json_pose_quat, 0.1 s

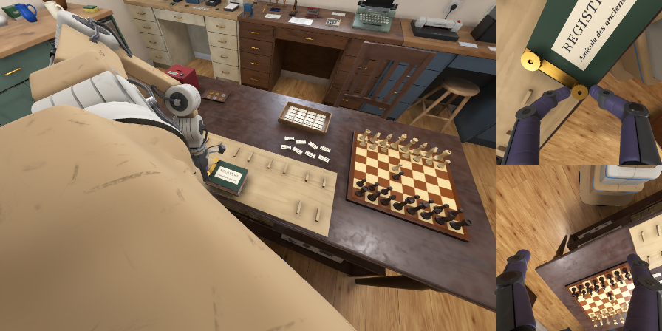R 325 -247 351, 0 0 -100, 0 100 0, 126, tips 0 -74 146, 0 74 147. L 144 424 75, 0 -1 -100, -38 -92 1, 24, tips 0 22 146, 0 -19 146. Base. Head 52 56. Camera 61 57 637, 34 44 -83, 79 -62 0
{"right": {"position": [0.325, -0.247, 0.351], "rotation": [0.001, 0.000, -1.000, 0.000], "gripper": 0.126, "thumb": [0.000, -0.074, 0.146], "index": [0.000, 0.074, 0.147]}, "left": {"position": [0.144, 0.424, 0.075], "rotation": [0.004, 0.981, -0.196, -0.001], "gripper": 0.024, "thumb": [0.000, 0.022, 0.146], "index": [0.000, -0.019, 0.146]}, "base": [0.000, 0.000, 0.000], "head": [0.908, 0.979]}

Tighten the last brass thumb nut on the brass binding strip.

{"left": {"rotation": [0.005, 0.984, -0.179, -0.001], "gripper": 0.026, "index": [0.000, -0.021, 0.146]}, "head": [0.906, 0.979]}
